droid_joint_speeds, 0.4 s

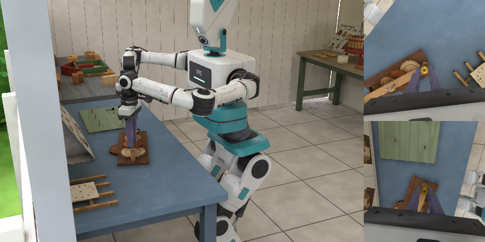R joints 96 36 -86 106 -83 96 168, 430 -136 95, 0 0 -100, -99 14 0, 25. L joints 91 27 -80 79 -91 101 -169, 532 141 95, 0 0 -100, 66 76 0, 25. Torso joints 285. Base. Camera 1038 1618 784, -41 -84 -36, -89 45 -1

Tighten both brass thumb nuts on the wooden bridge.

[0.00, 0.00, 0.00, 0.00, 0.00, 0.00, 0.02, 0.71, 0.00, 0.00, 0.00, 0.00, 0.00, 0.00, -0.01, 0.71, 0.000, 0.000, 0.000, 0.000]
